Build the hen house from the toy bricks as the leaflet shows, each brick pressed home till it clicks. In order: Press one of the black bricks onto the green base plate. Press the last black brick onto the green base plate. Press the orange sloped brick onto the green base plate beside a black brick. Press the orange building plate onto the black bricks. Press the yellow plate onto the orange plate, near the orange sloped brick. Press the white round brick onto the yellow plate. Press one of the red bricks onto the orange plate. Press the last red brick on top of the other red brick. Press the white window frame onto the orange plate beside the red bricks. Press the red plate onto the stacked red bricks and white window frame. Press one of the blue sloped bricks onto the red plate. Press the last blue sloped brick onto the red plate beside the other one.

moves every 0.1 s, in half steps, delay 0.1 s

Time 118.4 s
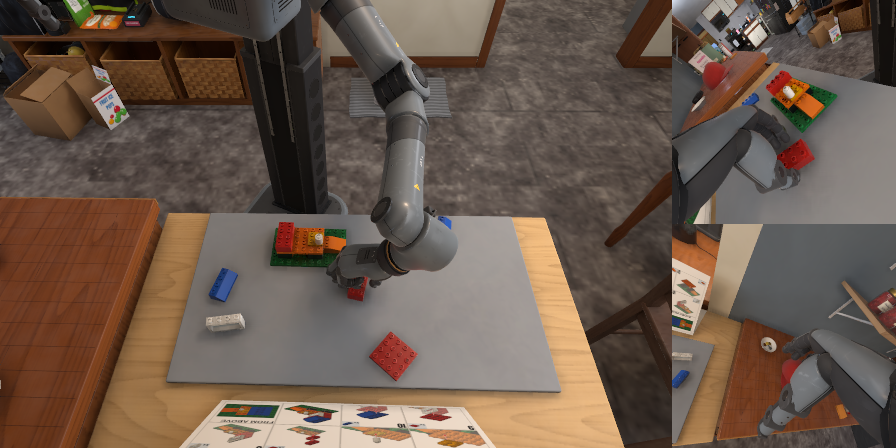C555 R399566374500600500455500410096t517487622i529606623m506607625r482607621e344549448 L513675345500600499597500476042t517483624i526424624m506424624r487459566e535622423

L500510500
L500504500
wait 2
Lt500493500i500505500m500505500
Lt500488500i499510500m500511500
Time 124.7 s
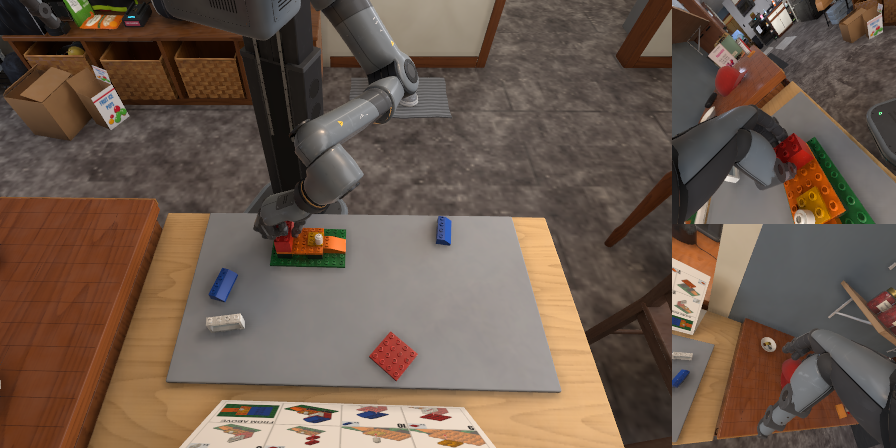C555 R398566375500600500455500410096t517487622i529606623m506607625r482607621e344549448 L475666368496600498600504496025t516473623i526431624m506431623r486457557e534632445

L502498501503500499500
L502498501
hold
hold
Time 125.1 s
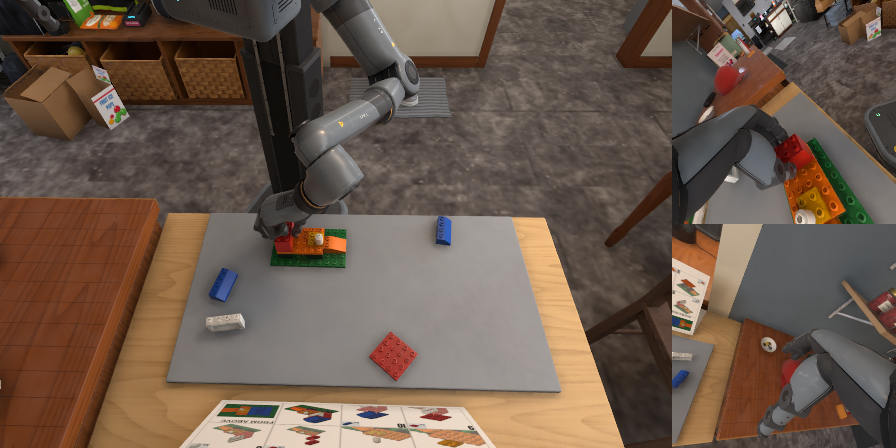C555 R399566374500600500455500410096t517487622i529606623m506607625r482607621e344549448 L475666368497600500600503495025t516473623i526431624m506431624r486457557e534632445

L500498500
hold
hold
hold
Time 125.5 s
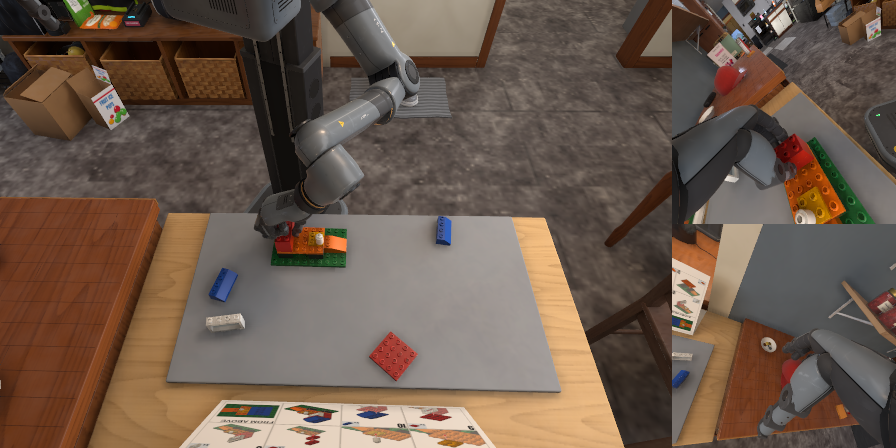C555 R399566374500600500455500410096t517487622i529606623m506607625r482607621e344549448 L475666368497600500600503495025t516473623i526431624m506431624r486457557e534631445

L500498500
hold
hold
hold
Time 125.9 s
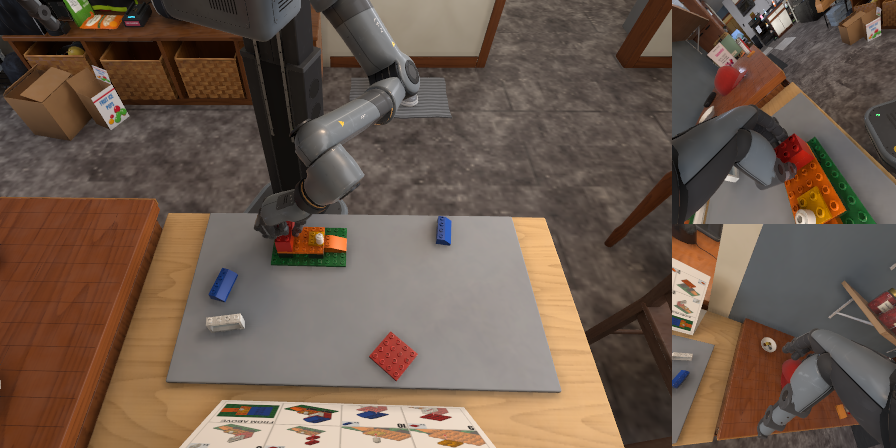C555 R399566374500600500456500410096t517487622i529606623m506607625r482607621e344549448 L476666368497600500600504495025t516473623i526431624m506431624r486457557e534631444

Lt502482495i499508498m500508497
Lt500499500i500501500m500501500
Lt500501500i500499500m500499500
Lt500501500i500498500m500498500
Lt500501500i500498500m500498500
Lt500502500i500498500m500497500
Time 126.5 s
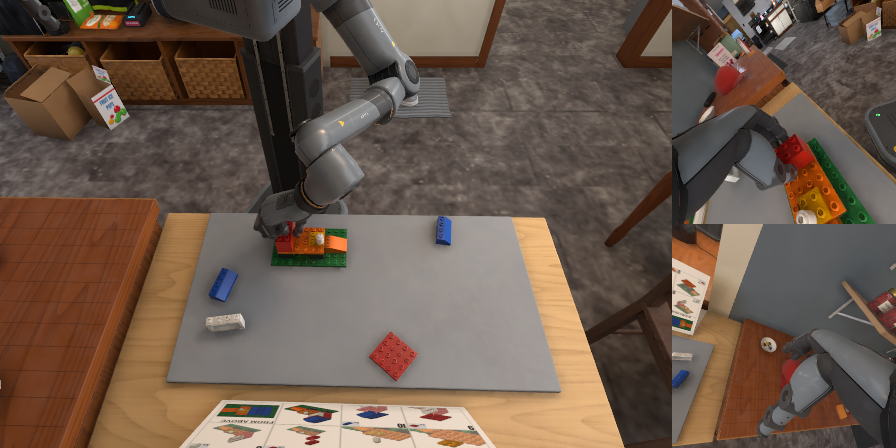C555 R399566374500600500455500410096t517487622i529606623m506607625r482607621e344549448 L476666368497600500600503496030t516476623i526429624m506429624r486457557e534631444

Lt500502499i500498500
Li500499500m500499500
L499498502t501504500i500498500m500499500r500501505
L500486500t501510500i501493500m500493500r500502506
L500472500t501514501i501487500m500487501r500502507e497500496
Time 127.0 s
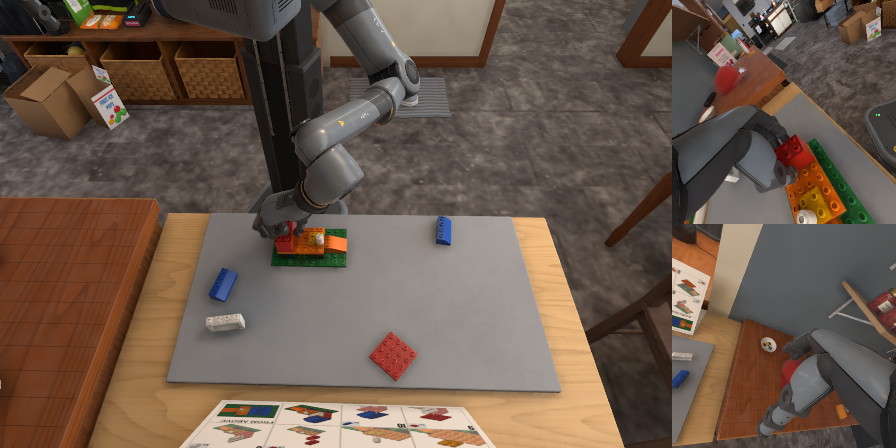C555 R399566374500600500455500410096t517487622i529606623m506607625r482607621e344549448 L475665368497600500600503495035t516478623i526427624m506427624r487458558e534631444

L492456498t500517500i502483500m500483500r500501505
L479450497t500514500i501487500m500487500
L460466492497500496500r500500502
L444486486
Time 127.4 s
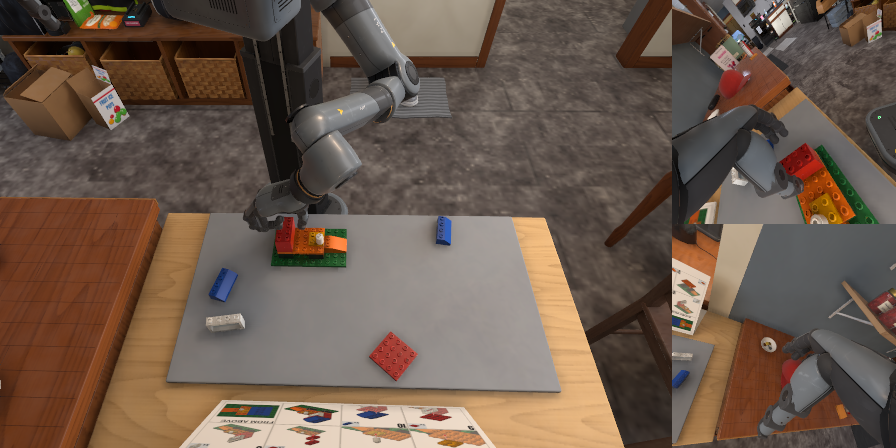C555 R399566374500600500455500410096t517487622i529606623m506607625r482607621e344549448 L474657368497600500600503496070t517496623i528409625m506410624r487460565e534631442

L451504487497500496500
L468514493
L484514497
L494508499
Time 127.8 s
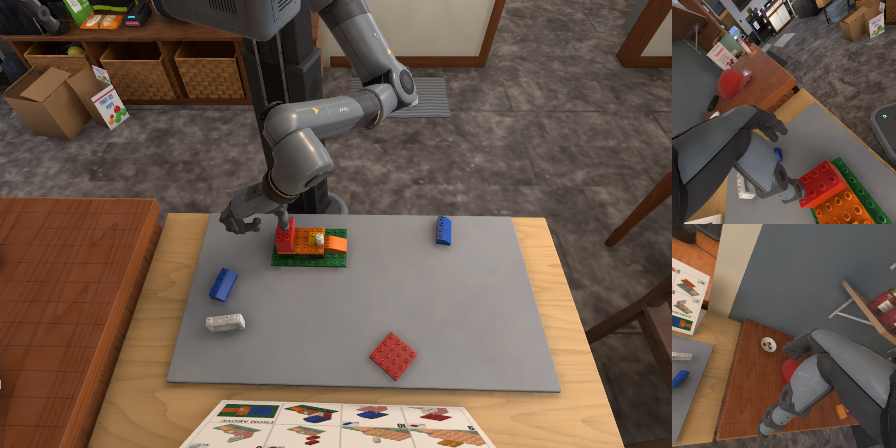C555 R398566374500600500455500410096t517487622i529606623m506607625r482607621e344549448 L464657365500600498600500495076t517500623i528407625m506407624r487460566e531632436

hold
L502502501
hold
hold
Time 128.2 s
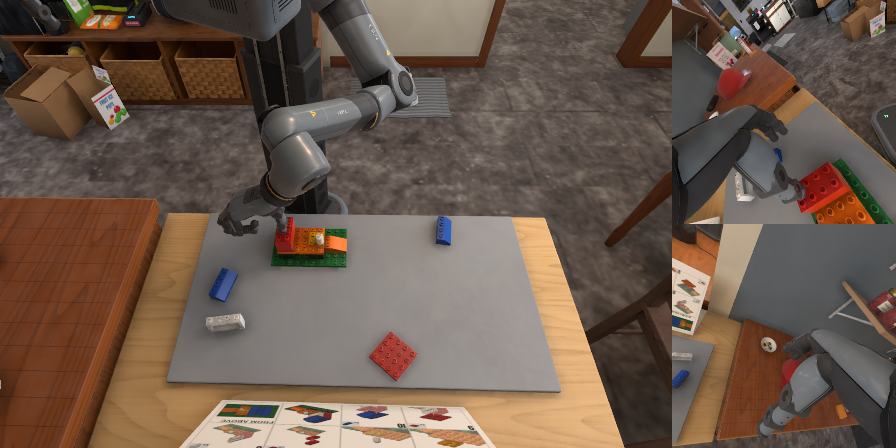C555 R399566374500600500455500410096t517487622i529606623m506607625r482607621e344549448 L463658365499600498600501495076t517500623i528407625m506407624r487460566e530632436

hold
L500508500
L501516498
L501526498
L500532500
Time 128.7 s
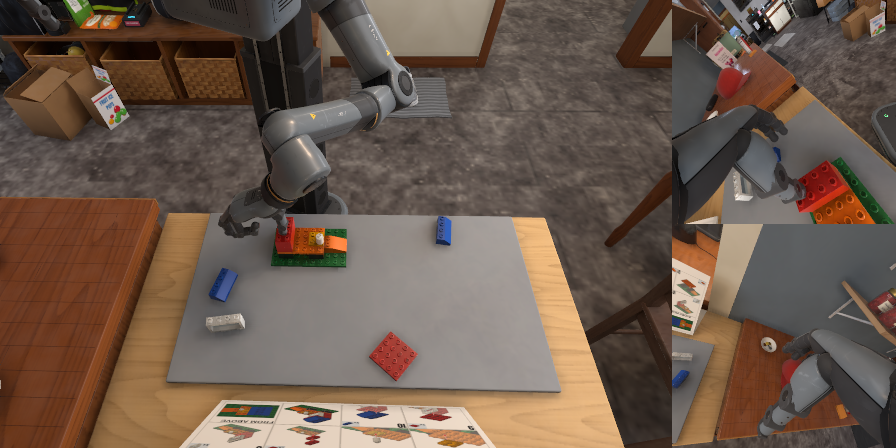C555 R399566374500600500455500410096t517487622i529606623m506607625r482607621e344549448 L464660365499600498600501496076t517500623i528407625m506407624r487460566e530632436

L502540501
L504548497t500497501
L506548496
Lt501494501
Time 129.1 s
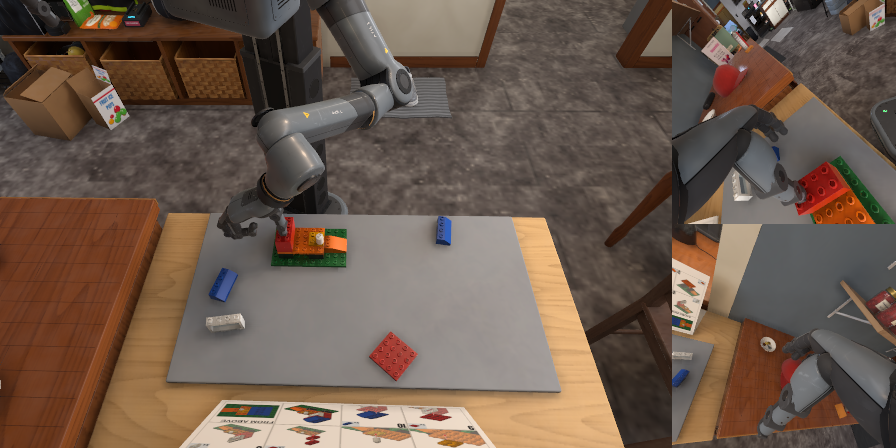C555 R398566376501600499455500410096t517487622i529606623m506607625r482607621e344549448 L462661365503600496600497496080t516504623i528407625m506407624r487460566e530632435

L513546495t502492501
R509502486 L513542495
L512534497t501491501
L512522497506502514500t501491501
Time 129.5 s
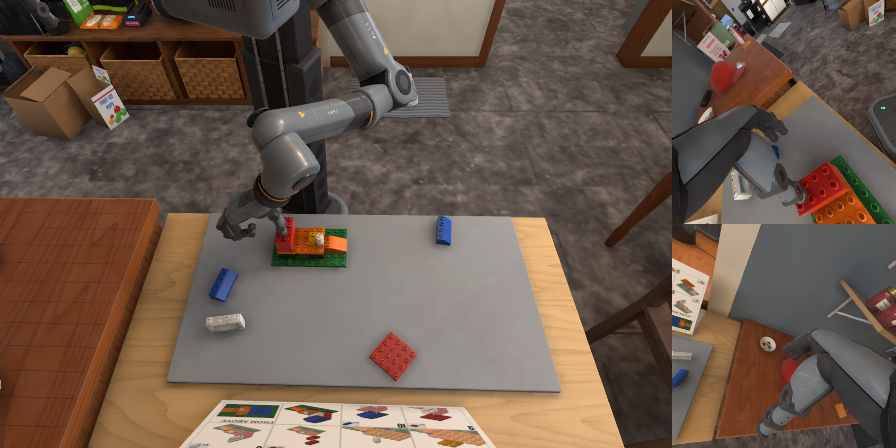C555 R398566376501600500455500411096t517487622i529606623m506607625r482607621e344549448 L462661365506600496600494496079t516503623i528407625m506407624r487460566e530631435

L510512498t502491501
L505504498t502492502
L503496499
R498500499 L498490504
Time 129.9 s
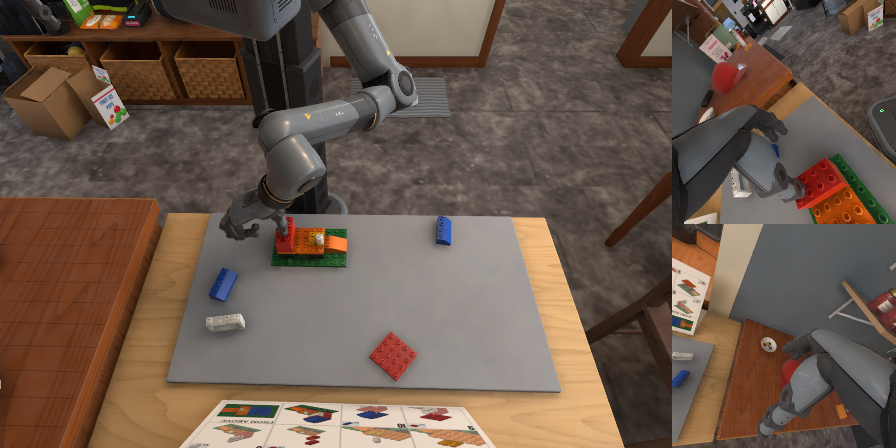C555 R399566374500600500456500410096t517487622i529606623m506607625r482607621e344549448 L464660365503600498600496496074t517498624i528407625m506407624r487460566e531631435

L497490514t500497500
L499492526t499503499
L501494534t499506499
L502496532e504506529
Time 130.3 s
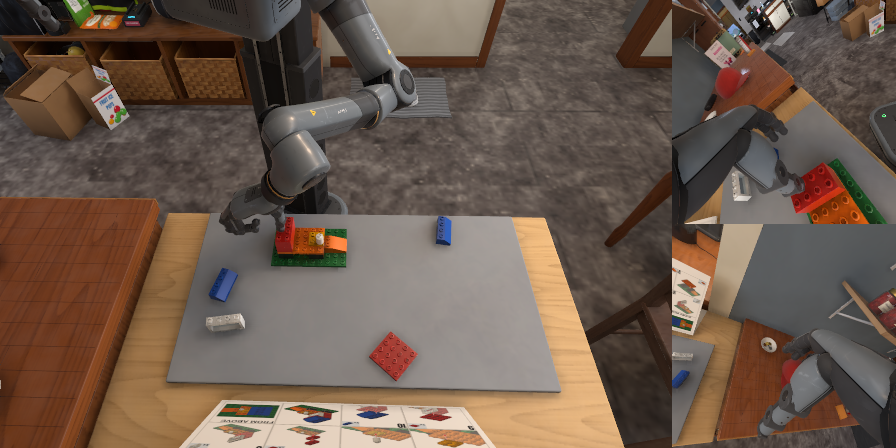C555 R399566374500600500456500410096t517487622i529606623m506607625r482607621e344549448 L464659367500600498600500496070t518494624i528407625m506407624r487460566e532632438

L502496523
R500500500 L500500513
L500510504
L499518502
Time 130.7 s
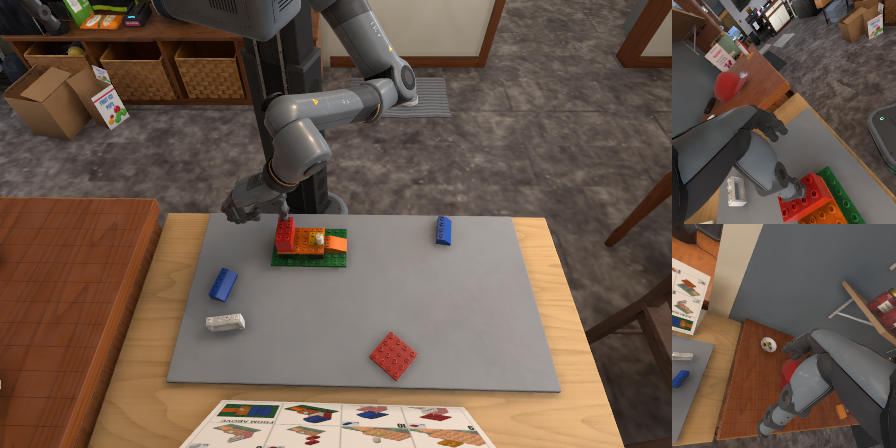C555 R399566374500600500456500410096t517487622i529606623m506607625r482607621e344549448 L464658373500600498600500496075t517499624i528407625m506407624r487460566e532632442

L499526502
L500532500
L502540501
L505546498
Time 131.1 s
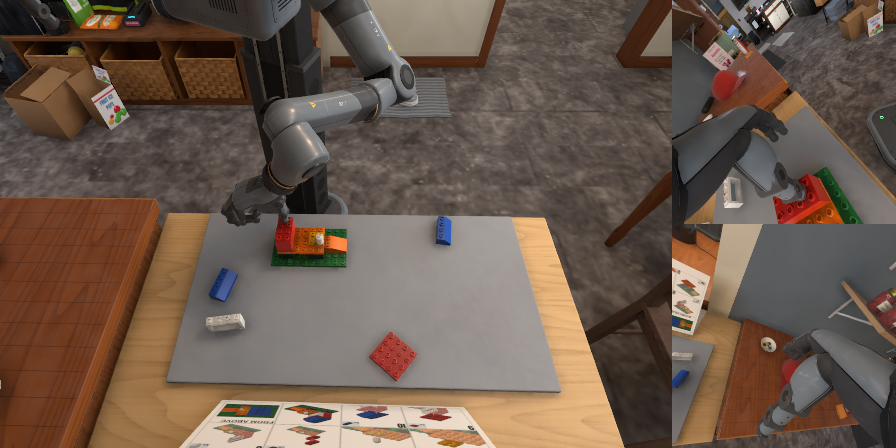C555 R398566375500600500455500410096t517487622i529606623m506607625r482607621e344549448 L463660373501600497600499496078t516502623i528407625m506407624r487460566e532633443

L509546495t502496501
L512544493t504494501
Lt504493501
R509502486 Lt504492501
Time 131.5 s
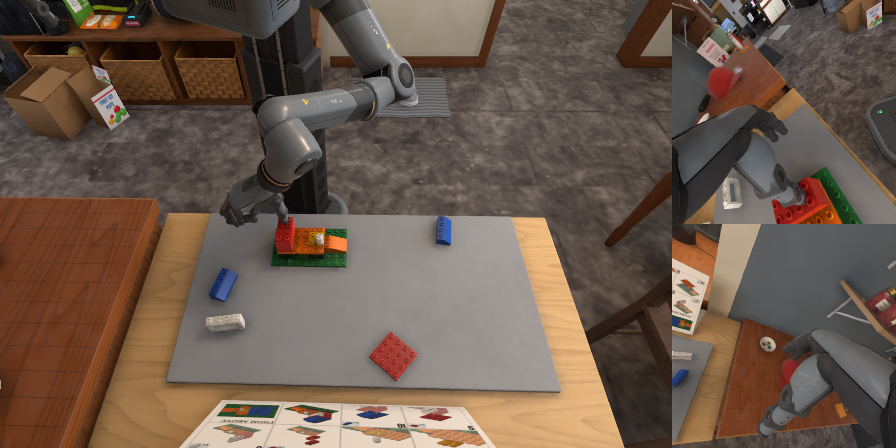C555 R398566376501600499455500411096t517487622i529606623m506607625r482607621e344549448 L462661373505600495600495496080t514504623i528407625m506407624r487460566e532632442

L512532495t504492501
L512520495t505492501
L509510495
R502502492 L506502496
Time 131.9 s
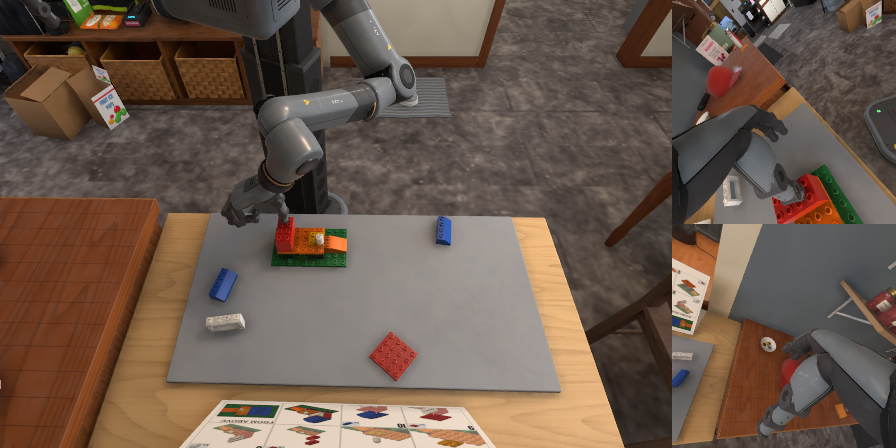C555 R398566375501600500455500410096t517487622i529606623m506607625r482607621e344549448 L463661373505600496600495496076t516500623i528407625m506407624r487460566e533632442

L502494501t504495501
L499488502t503497501
L497486501
L498488499t498503500
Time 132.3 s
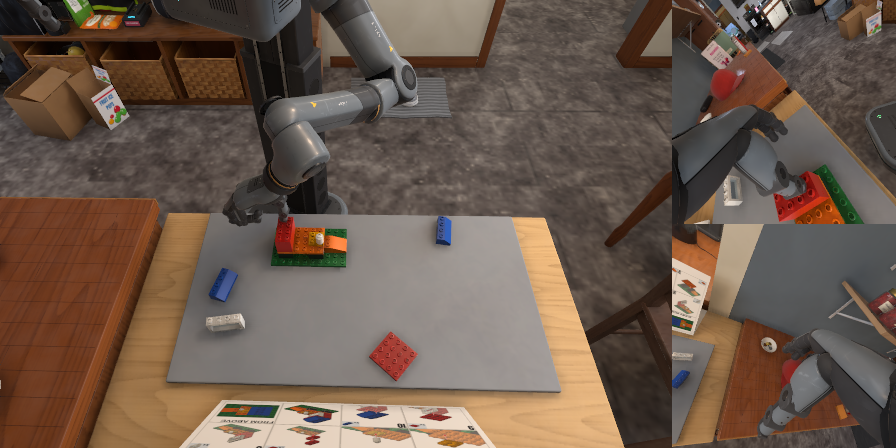C555 R399566374500600500456500410096t517487622i529606623m506607625r482607621e344549448 L464659373501600498600499496071t520495624i528407625m506407624r487460566e533632442

L500494500t497504499
Lt497504499
hold
hold
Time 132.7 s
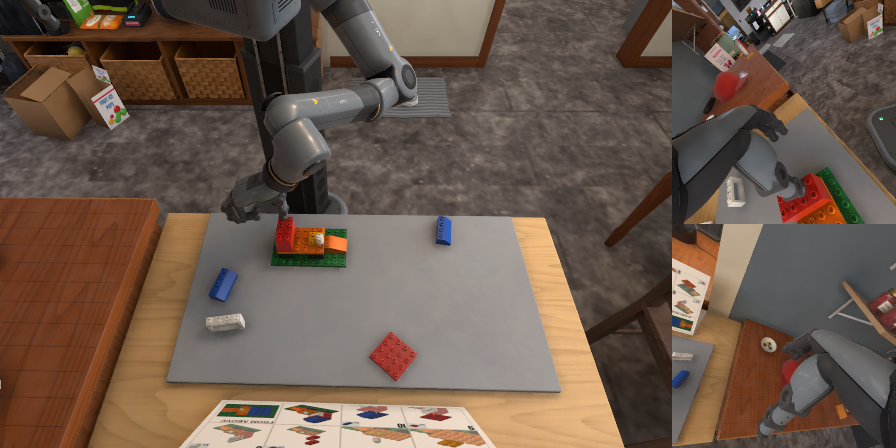C555 R399566374500600500456500410096t517487622i529606623m506607625r482607621e344549448 L464658373500600498600500496074t518498623i528407625m506407624r487460566e533632442

hold
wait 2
L500502500
hold
hold
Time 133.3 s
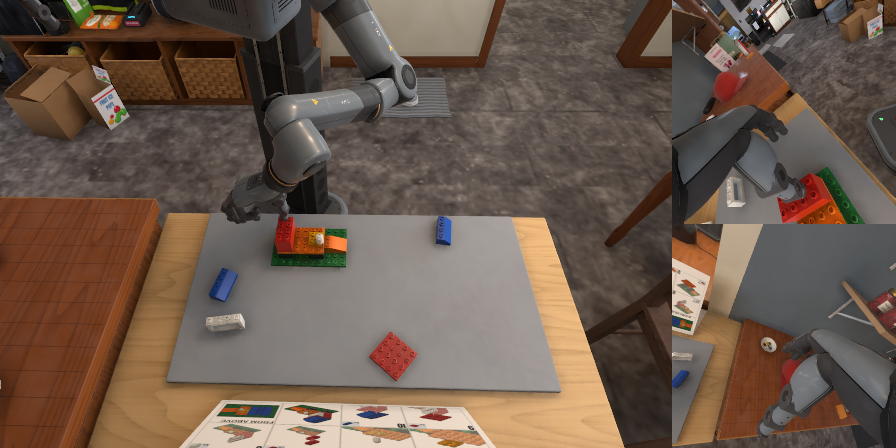C555 R399566374500600500455500410096t517487622i529606623m506607625r482607621e344549448 L464658373500600499600500495075t517499623i528407625m506407624r487460566e533632442

hold
Lt500501500i500499500
Lt500504500i501496500m500512499
Lt500508500i501492500m500532485
Lt500511499i501491500m500544464
Lt500510499i501492499m500534458
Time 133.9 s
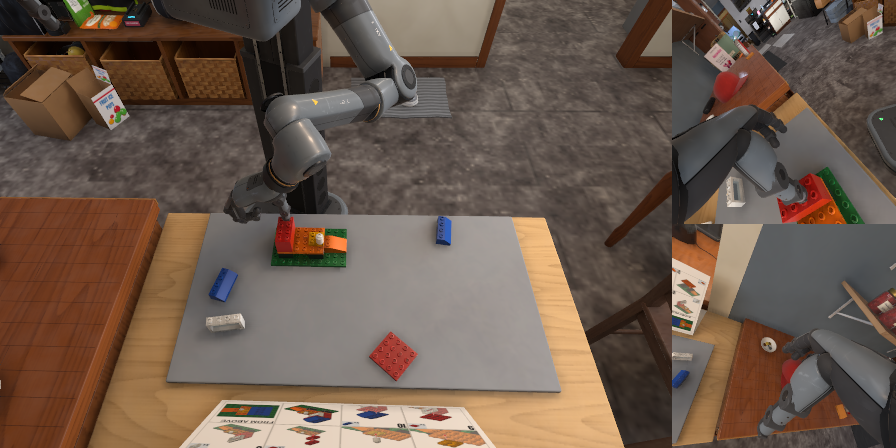C555 R399566374500600500455500410096t517487622i529606623m506607625r482607621e344549448 L464658373500600499600500495073t517505623i528401625m506431616r487460566e533632442

Lm500516471
hold
Lm500501494
Lm500500495
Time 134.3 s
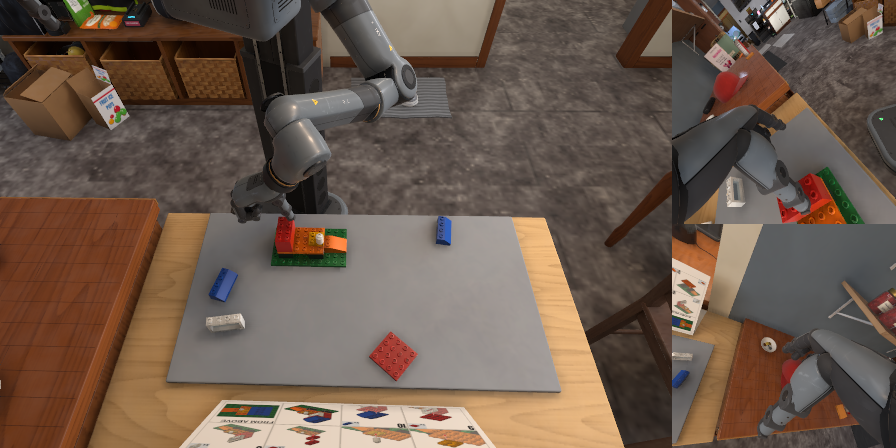C555 R399566374500600500455500410096t517487622i529606623m506607625r482607621e344549448 L464658373500600498600500495070t517513622i529396624m506456579r487460566e533632442

L499498493500498500500t500495502i499506501
L494496479500496500500t500489502i499511501
L486494455500492500500i499510500
L478492427500486500500t500494501i500503500
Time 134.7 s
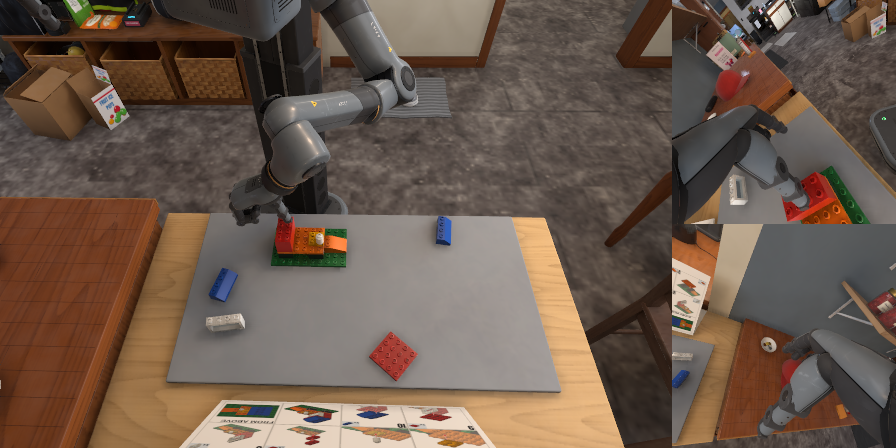C555 R399566374500600500456500410096t517487622i529606623m506607625r482607621e344549448 L463657370500600499600500498060t517507623i528406626m506456575r487460566e532632441

L470492406500480500500t500492502i500504501m500500499r500500499e457502432
L467498393500478500500t500504500i500500499m500501500r500500501
L465506389500478500500t500500499i500500499m500500501
L467514389497476501500t500502498i500499499m500500501r500500501
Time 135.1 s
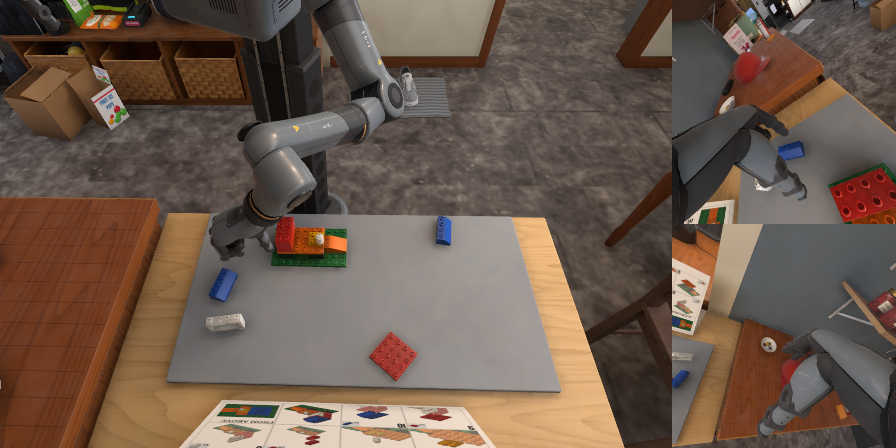C555 R399566374500600500455500410096t517487622i529606623m506607625r482607621e344549448 L457657349500600500599500512053t517502625i528409626m506457575r487460566e524632426

R499500502 L467520393497478501500i500501500
L468526400497480501500t500498499
L476528422497482501500t500494501i500506501m500500499r500500499
L484530450498488499500t500481501i498519500m500500497r500500497
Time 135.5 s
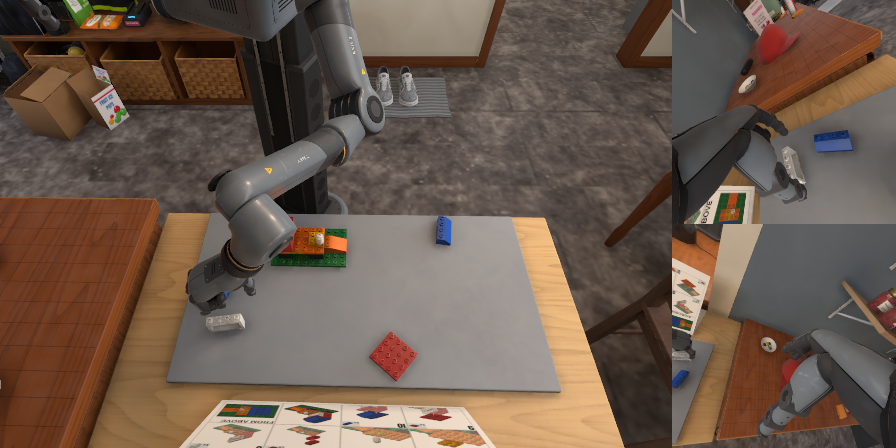C555 R399566374500600500455500410096t517487622i529606623m506607625r482607621e344549448 L451661327499600499596501527051t517501623i528409625m506456575r487460567e513628412

L492524476t500495500i500503500m500500499r500500499
L497516492t500489499i499507499m500500498r500500498
L502508501t500509499i501488499m500500502r500500502
L502504501
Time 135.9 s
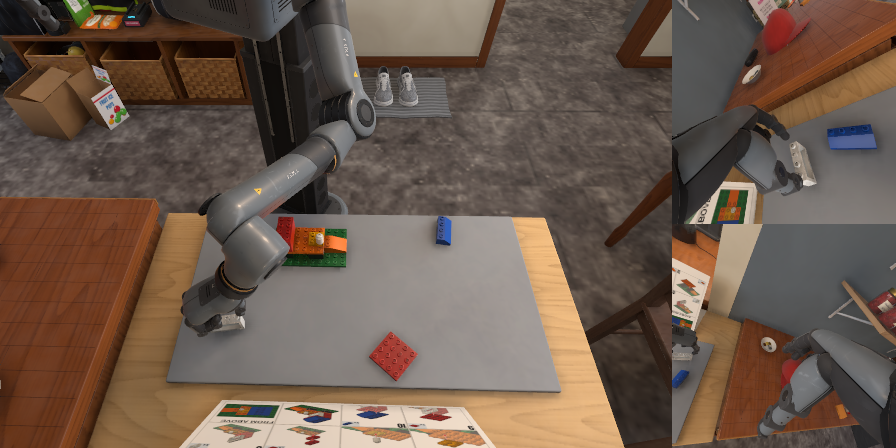C555 R399566374500600500455500410096t517487622i529606623m506607625r482607621e344549448 L449665322500600499595501530034t517488624i527419625m506456573r487460565e508627408

hold
hold
hold
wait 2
L499512502
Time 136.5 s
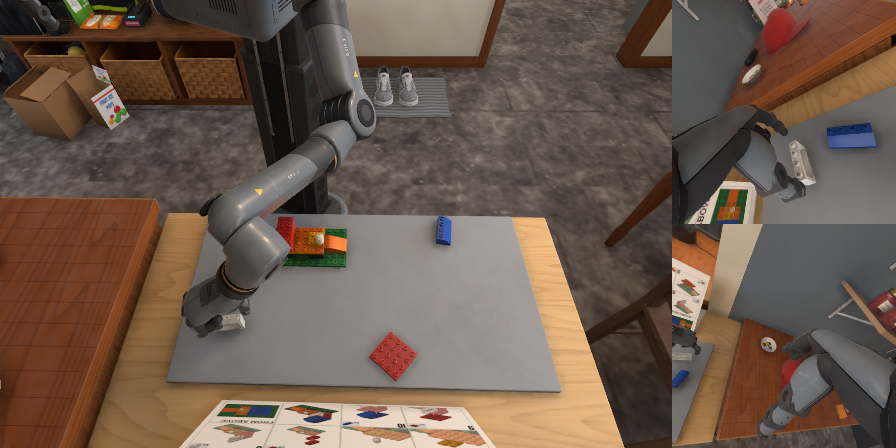C555 R399566374500600500455500410096t517487622i529606623m506607625r482607621e344549448 L449666322500600499595501530049t517498623i528409625m506456575r487460567e508627408

L500526500
L500534500
L500532500499498502500
L500524500
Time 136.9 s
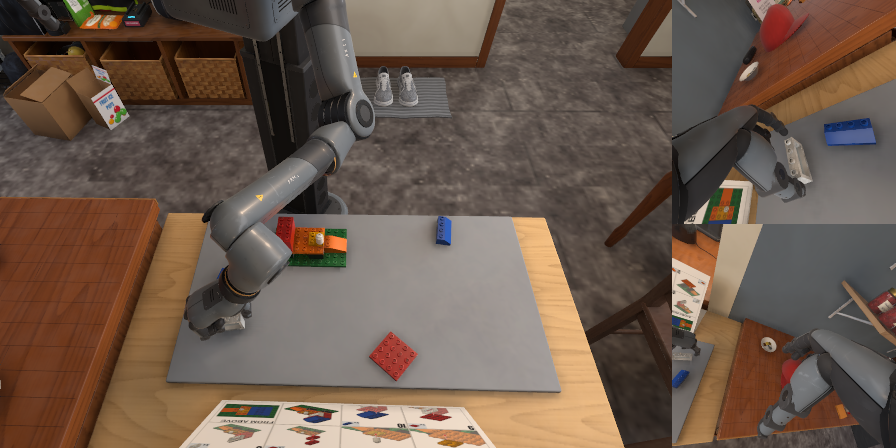C555 R399566374500600500455500410096t517487622i529606623m506607625r482607621e344549448 L449670322499600499595501531049t517498623i528409625m506456575r487460567e507628409

L499512502500500500500
hold
L500500500
hold
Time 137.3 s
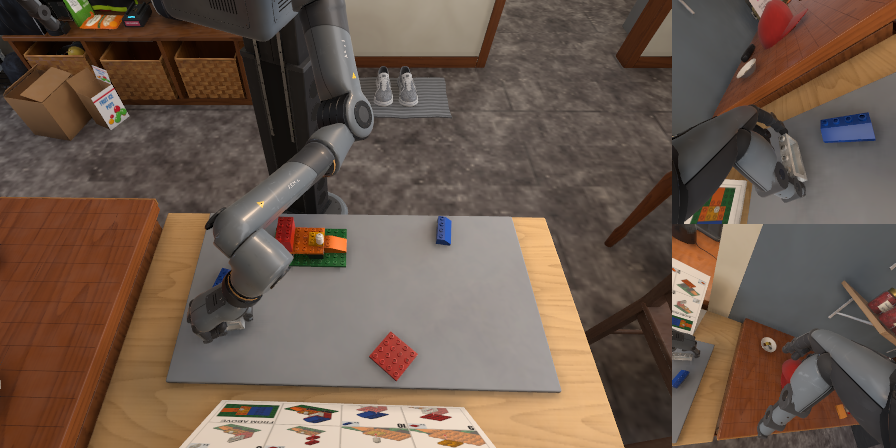C555 R399566374500600500455500410096t517487622i529606623m506607625r482607621e344549448 L449674322499600499595501531049t517498623i528409625m506456575r487460567e507629409

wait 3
Lt500494500i500506500
Lt500489500i499512500
Lt500488500i499512500
Lt500498500i500501500
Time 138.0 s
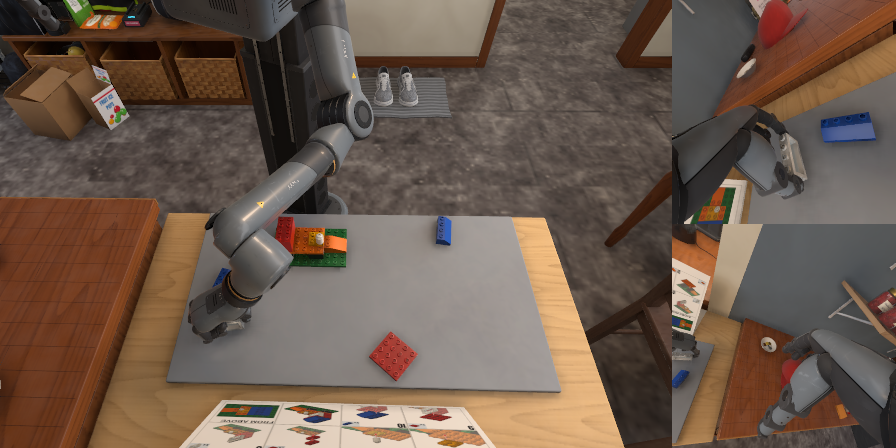C555 R399566374500600500455500410096t517487622i529606623m506607625r482607621e344549448 L449674322499600499595501531040t517492624i527416625m506456575r487460567e507628409

Lt501488500i499512499m500500498r500500498
Lt502474497i498526496m500500497r500500497
Lt503464493i497536491
Lt504464493m500500497r500500497
L500496500t506462492i497537490m500500497r500500497
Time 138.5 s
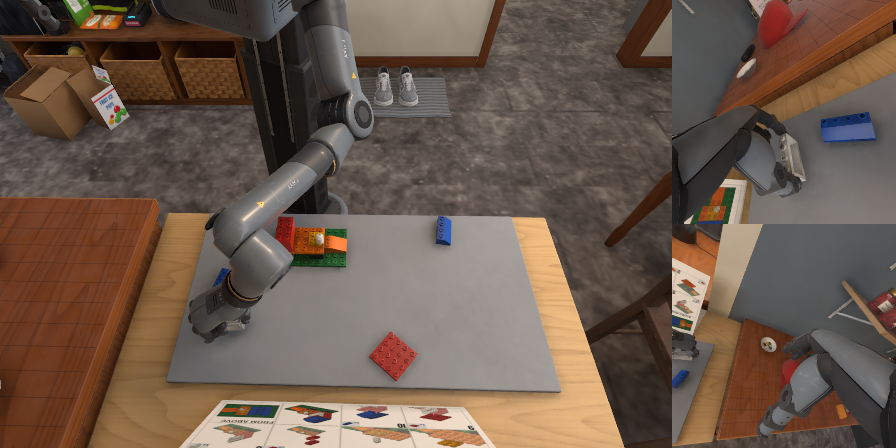C555 R399566374500600500455500410096t517487622i529606623m506607625r482607621e344549448 L449674322499600499595501531037t514490623i527418625m506456572r487460564e507628409

L500490500m500500497r500500497
L500480500m500500497r500500497
L500474500
L499476502m500500497r500499497
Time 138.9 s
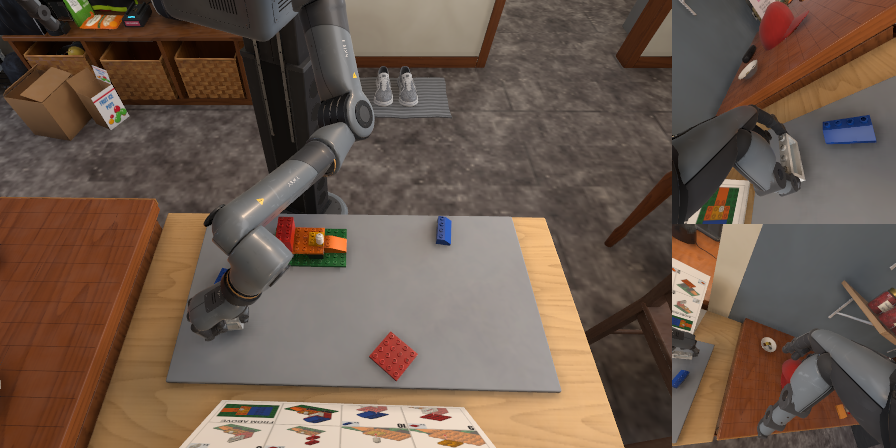C555 R399566374500600500455500410096t517487622i529606623m506607625r482607621e344549448 L449671322499600499595501531036t514490624i527418625m506456569r487460560e507628409

hold
Lt508463492m500500497r500499498
hold
hold
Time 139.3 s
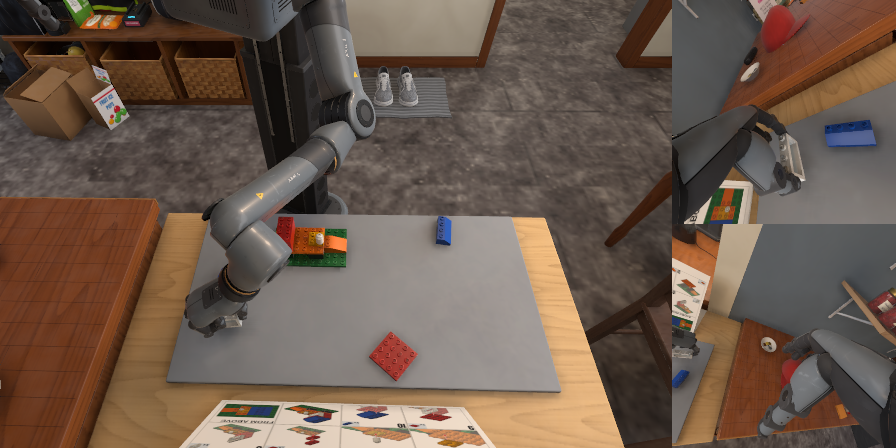C555 R399566374500600500455500410096t517487622i529606623m506607625r482607621e344549448 L449669322499600499595501531037t515490624i527418625m506456565r487459558e508628409

L505494507500508500500m500499498r500499499
L511488514500516500500
L522478528500530500500
L532470540500544500500
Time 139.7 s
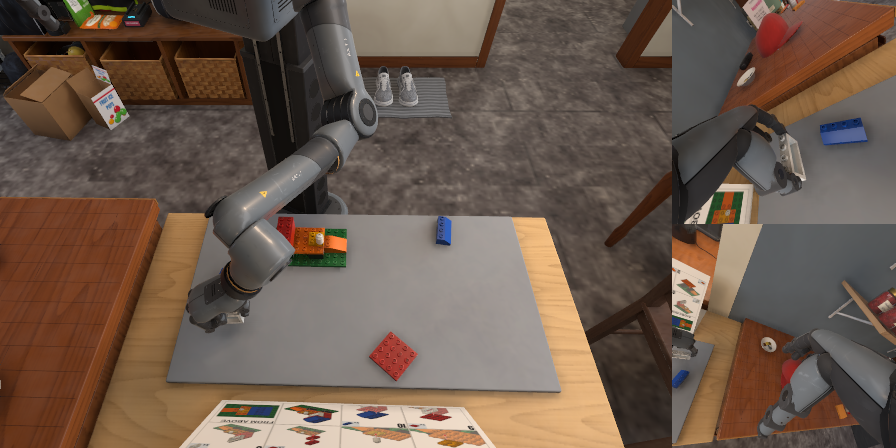C555 R398566374500600500455500410096t517487622i529606623m506607625r482607621e344549448 L451667324499600499597501523037t515490624i527418625m506455563r486458557e509627409

L538462550500556500500
L542460556503562499500
L543460559503564499500
L543462559501564498500e523484498
